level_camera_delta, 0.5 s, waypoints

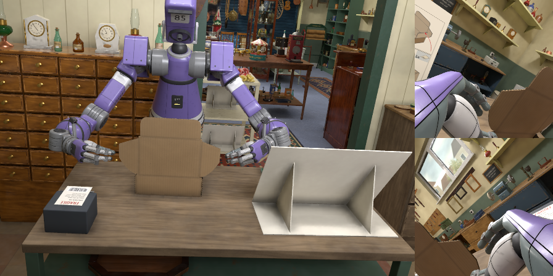R -291 488 1157, 98 17 3, 6 -17 -98, 35, tips 15 22 125, 24 72 125, 6 72 125, -10 40 66. L 111 487 1200, -93 36 -4, 1 13 99, 35, tips 15 -22 125, 24 -72 125, 6 -71 126, -10 -40 66. Base. Camera 630, 2 33 94, 100 -7 0

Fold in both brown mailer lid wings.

R500500500500500500501t500500500i500500500r500499500 L494500470496502522499t500500500i500500500m500500500r500500501 B500500500
